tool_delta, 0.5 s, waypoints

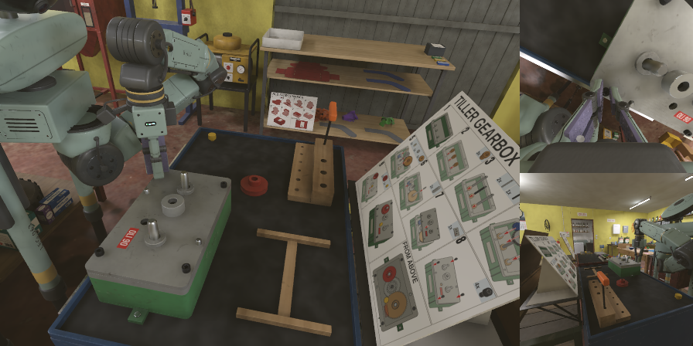R -189 374 526, 0 100 -1, 34 -1 -94, 10. Base. Camera 480, 3 58 81, 100 -6 0

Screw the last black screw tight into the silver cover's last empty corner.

R500500500500499640490 B500500500
